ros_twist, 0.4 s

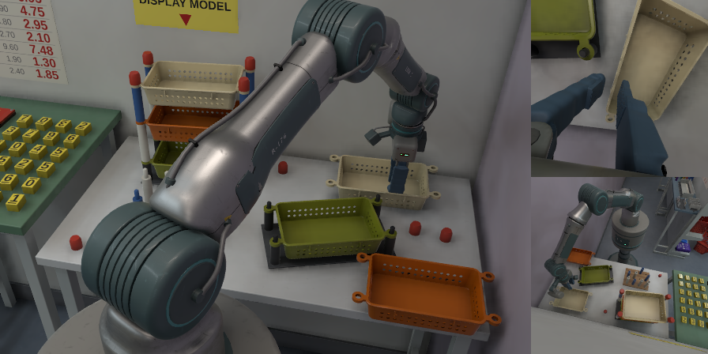R 742 -127 88, 12 3 -99, 95 28 12, 24. Base. Camera -328 -318 849, 73 35 -59, 45 -89 1

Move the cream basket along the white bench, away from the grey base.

twist: {linear: {x: 0.006, y: 0.001, z: -0.091}, angular: {x: 0.00, y: 0.00, z: 0.00}}
gripper: {position: 0.024}
cmd_vel: {linear: {x: 0.000, y: 0.000}, angular: {z: 0.000}}
